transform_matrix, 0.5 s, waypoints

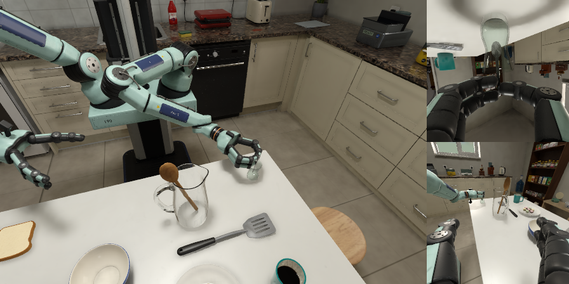R 550 -270 232, 38 88 -29, 91 -40 -3, 152, tips 0 -92 177, 15 90 178, -15 90 178. L 647 363 117, 83 54 -14, -55 84 1, 0, tips 0 13 158, 15 -9 160, -15 -9 160. Camera 1151 3 720, -71 25 -66, 32 95 2
right matrix: 0.143 0.915 0.378 0.550 0.257 -0.403 0.878 -0.270 0.956 -0.029 -0.293 0.232; gripper: 0.152; thumb: 0.000 -0.092 0.177; index: 0.015 0.090 0.178; middle: -0.015 0.090 0.178
left matrix: -0.122 -0.548 0.827 0.647 -0.067 0.836 0.544 0.363 -0.990 0.011 -0.139 0.117; gripper: 0.000; thumb: 0.000 0.013 0.158; index: 0.015 -0.009 0.160; middle: -0.015 -0.009 0.160

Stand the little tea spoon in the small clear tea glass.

left matrix: -0.113 -0.548 0.829 0.646 -0.063 0.837 0.544 0.363 -0.992 0.009 -0.129 0.117; gripper: 0.092; thumb: 0.000 0.071 0.182; index: 0.015 -0.062 0.183; middle: -0.015 -0.065 0.183
